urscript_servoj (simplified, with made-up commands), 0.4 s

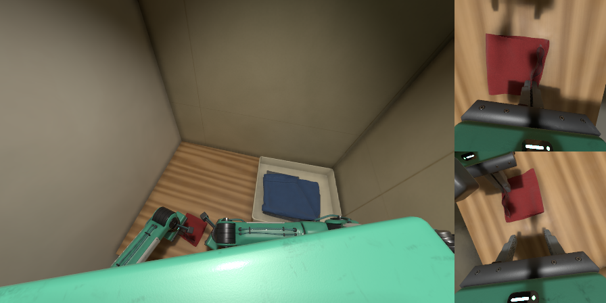R joints 18 23 -82 103 11 -64 30, 317 31 72, 23 29 -93, 79 -61 0, 60. L joints -3 23 -35 96 23 -77 -94, 364 174 20, -1 -11 -99, -79 61 -6, 2. Torso joints 922. Base. Head -9 52. Camera 128 -11 906, 61 -9 -79, -15 -99 0
right: servoj([0.3226, 0.4009, -1.4254, 1.8011, 0.1907, -1.1236, 0.5240])
right: rq_move(117)
left: servoj([-0.0566, 0.4062, -0.6052, 1.6794, 0.4006, -1.3489, -1.6434])
left: rq_move(249)
set_torso([0.922])
set_base([0.000, 0.000, 0.0000])
set_head([-0.1506, 0.9019])

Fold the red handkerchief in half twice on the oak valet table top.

left: servoj([-0.0817, 0.4235, -0.5909, 1.7068, 0.4177, -1.2900, -1.6564])
left: rq_move(245)
set_base([0.000, 0.000, 0.0002])
set_head([-0.1488, 0.9048])
